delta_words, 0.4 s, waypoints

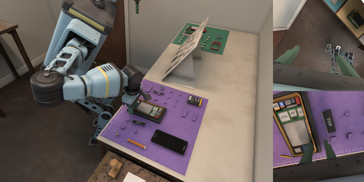R -16 658 583, 1 100 0, -46 0 -89, 32. L 6 480 1451, 0 100 0, 1 0 -100, 110. Base. Camera 689, 0 68 74, 100 0 0

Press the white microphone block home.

R right 2 up 4 tipaway 0 open 1 L right 0 B500500500
